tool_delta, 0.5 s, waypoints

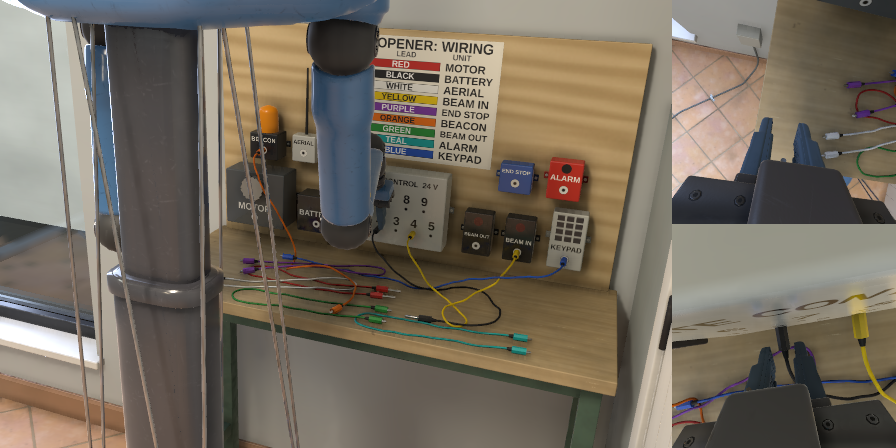R 115 575 1632, 13 92 38, 94 1 -35, 24. L -380 514 1585, 14 92 36, 94 0 -35, 26. Base. Camera 699, 1 34 94, 100 -3 0

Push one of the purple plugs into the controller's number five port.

R427462420520499452503 L500500500 B500500500
